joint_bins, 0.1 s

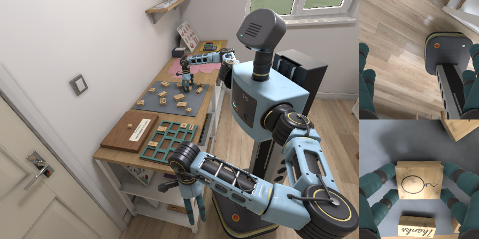R joints 103 119 -109 86 -96 82 -87, 206 -673 33, 0 0 -100, -58 -81 0, 51, tips 18 -33 131, 19 34 131, -19 34 131, -19 -33 131. L joints 100 68 -89 112 97 -98 135, 431 286 181, 0 0 -100, 0 -100 0, 112, tips 19 66 131, 19 -66 131, -19 -66 131, -19 66 131. Torso joints 665. Base. Camera 464 582 777, -9 -77 -64, -97 22 -12

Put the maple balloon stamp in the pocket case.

126 129 135 130 128 134 131 82 128 131 127 128 123 127 128 123 127 128 132 127 128 128 128 128 128 128 128 255 128 128 128 128 128 128 128 128 128 128 128 128 128 128 128 128
